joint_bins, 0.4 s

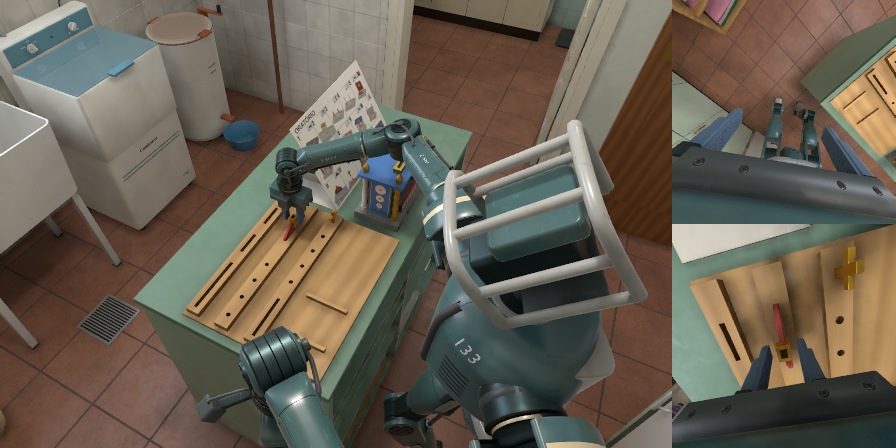R joints 70 79 -86 78 -90 74 -61, 411 -559 75, 0 0 -100, -86 51 0, 35. L joints 132 38 -102 103 -55 97 -116, 391 145 400, 0 0 -100, 0 -100 0, 110. Torso joints 436. Base. Camera 331 391 1108, -3 -66 -75, -100 5 -1

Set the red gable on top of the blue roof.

127 127 128 127 128 127 128 16 128 128 128 128 128 128 128 255 128 128 128 128
